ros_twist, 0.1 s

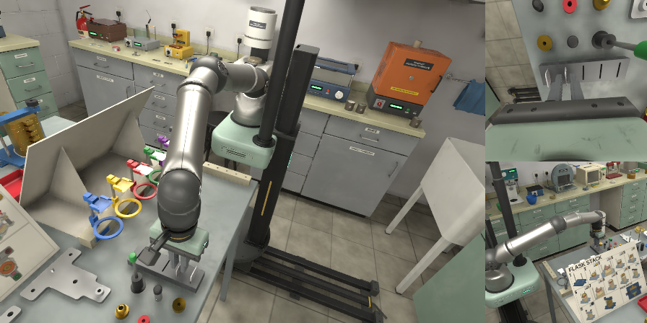R -21 697 50, 0 1 -100, 100 0 0, 14. Base. Camera -189 986 591, 18 -79 -58, -94 -32 14

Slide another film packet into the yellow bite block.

twist: {linear: {x: 0.000, y: 0.000, z: 0.000}, angular: {x: 0.00, y: 0.00, z: 0.00}}
gripper: {position: 0.000}
cmd_vel: {linear: {x: 0.000, y: 0.000}, angular: {z: 0.00}}
